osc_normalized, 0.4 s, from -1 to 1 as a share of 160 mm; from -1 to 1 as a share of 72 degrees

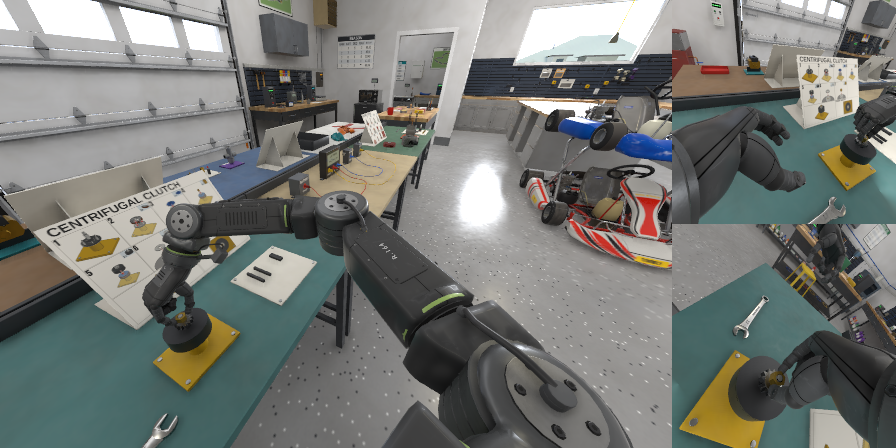R 548 -4 127, 0 0 -100, -24 97 0, 9, tips 13 24 104, 13 54 105, 5 36 62, -9 34 56, -18 33 49. L 432 232 202, 19 -72 -67, -97 -26 0, 46, tips 13 -10 105, 20 -68 105, 5 -69 106, -8 -33 55, -18 -33 50. Base. Camera 120 -57 539, 63 -56 -54, -66 -75 0

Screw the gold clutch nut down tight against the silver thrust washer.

[0.001, 0.001, -0.003, -0.004, -0.002, -0.528, 1.00, 0.013, 0.123, -0.045, 0.023, -0.126, -0.053, 0.000, 0.000, -0.017, 0.000, -0.001, -0.015, 0.005, 0.000, -0.012, 0.000, 0.000, 0.000, 0.000, 0.000, 0.000, -0.14, 0.000, 0.000, 0.000, 0.000, 0.000, 0.000, 0.000, 0.000, 0.000, 0.000, 0.000, 0.000, 0.000, 0.000, 0.000, 0.000, 0.000, 0.000]
